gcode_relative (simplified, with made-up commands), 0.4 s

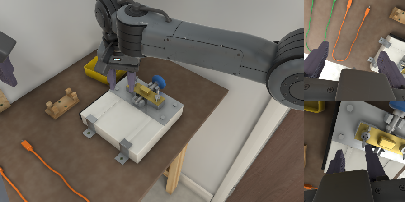R 529 -195 945, 1 0 -100, -86 -51 -1, 40. L 548 89 1122, 10 2 -99, 21 -98 0, 94. Camera 188 128 1412, 39 -53 -75, -79 -62 2

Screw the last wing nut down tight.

T1 G91 G1 X34.9 Y-33.1 Z-0.6 A-0.1 B0.4 C5.0 S39.7
T2 G91 G1 X0.1 Y0.2 Z0.0
